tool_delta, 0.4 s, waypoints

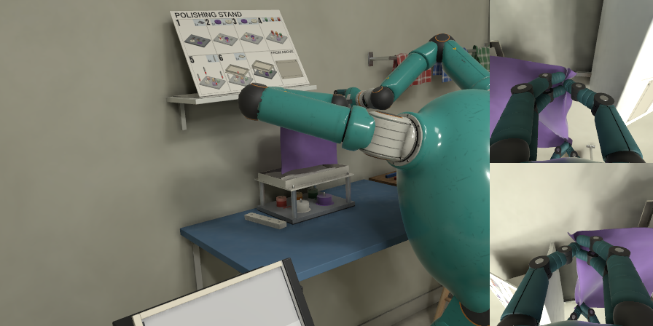R 295 172 1699, -53 9 84, 5 100 -8, 0, tips 0 5 143, 12 16 146, -12 12 145. L 135 178 1601, -52 10 85, -4 -100 9, 0, tips 0 -4 143, 12 -17 146, -12 -16 146. Base. Camera 558, -2 21 98, 100 7 0

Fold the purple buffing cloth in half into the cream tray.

R500503538493500499500t500504498i500494498m500498499 L499498537498500500500t500496498i500504499m500505499
